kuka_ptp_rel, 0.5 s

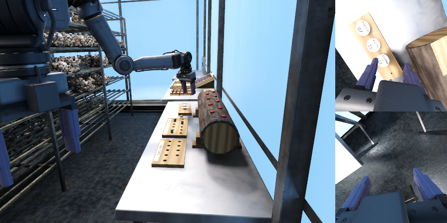R joints 90 41 -110 80 -71 3 130, 547 -304 232, 0 0 -100, 0 -100 0, 94. L joints 10 19 51 76 19 -85 4, 312 729 128, 4 22 -98, 97 -24 -2, 56. Torso joints 639. Base. Camera 860 -460 381, -49 83 -28, 86 50 -4

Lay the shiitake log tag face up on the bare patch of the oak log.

R: PTP_REL {A1 0.01, A2 -0.08, A3 0.01, A4 -0.11, A5 0.01, A6 0.03, A7 -0.02}
L: PTP_REL {A1 8.87, A2 11.70, A3 10.69, A4 -31.18, A5 -0.96, A6 7.29, A7 4.72}
